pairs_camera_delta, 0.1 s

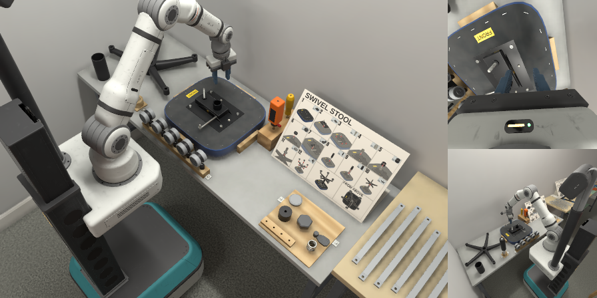R -9 -287 1649, 0 61 79, 88 -38 29, 45. Base. Camera 1965, 0 -62 -79

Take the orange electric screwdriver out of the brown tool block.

position x=+42 y=+1 z=-45 rotation rx=-0.3 ry=+9.3 rz=+11.8 grip=+23 | base forward=+0 left=+0 turn_left=+0.0
